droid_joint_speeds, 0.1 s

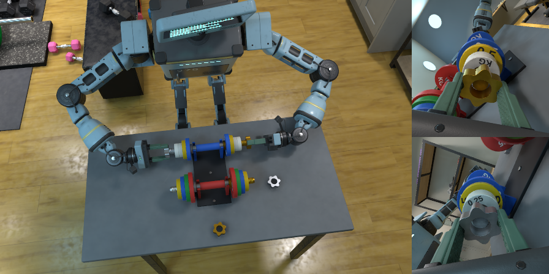R joints 98 64 -97 99 3 55 -63, 462 -177 885, -1 100 0, 53 1 -85, 45. L joints 77 63 -70 101 -11 53 -171, 461 173 885, 1 -100 -1, -47 0 -89, 45. Torso joints 361. Base. Camera 1122 -49 2151, -49 3 -87, 11 99 -2

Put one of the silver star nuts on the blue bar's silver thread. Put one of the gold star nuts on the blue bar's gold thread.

[0.03, 0.02, 0.00, 0.04, -0.09, -0.06, -0.04, 0.45, 0.06, 0.00, -0.04, 0.00, -0.04, 0.01, 0.23, 0.45, 0.000, 0.000, 0.000, 0.00]
